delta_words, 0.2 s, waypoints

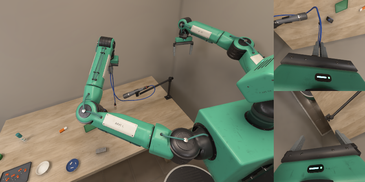R 314 469 938, 3 99 -14, -100 3 2, 110. L -210 458 727, -14 97 20, -99 -14 0, 5. Camera 1738, -5 66 75, 100 8 0

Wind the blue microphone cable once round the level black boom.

R right 0 tipaway 0 L right 18 up 1 away 28 tipnear 1 cw 10 tipleft 1 close 5
